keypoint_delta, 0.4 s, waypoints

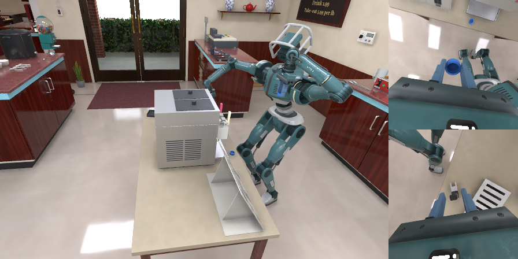R 195 847 1808, 31 88 -35, -75 0 -66, 38. L 492 448 1153, -6 100 0, -15 -1 99, 34. Base. Camera 944, 2 52 86, 100 -3 0

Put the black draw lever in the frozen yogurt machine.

R500546500503500504497500498 L500500500505499467495499533 B500500500
